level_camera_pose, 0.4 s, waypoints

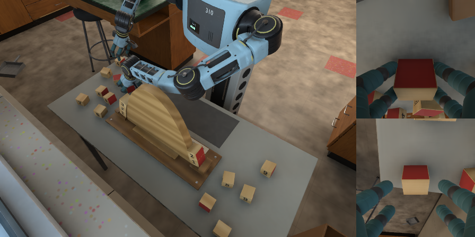R -326 679 985, -31 94 16, -45 0 -89, 55, tips 18 -35 131, 19 36 131, -19 36 131, -19 -36 131. L -259 736 780, -27 89 38, -81 0 -58, 40, tips 18 28 130, 19 -28 131, -19 -28 131, -19 28 131. Base. Camera 1520, -1 79 61, 100 1 0
R418670496469594516455500411055t500500500i500500500m500500500r500500500 L435684445473589538419500442040t500500500i500500500m500500500r500500500 B500500500

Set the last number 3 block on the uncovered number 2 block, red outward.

L436674445473589538419500442025t500491498i500514497m500513496r500487497
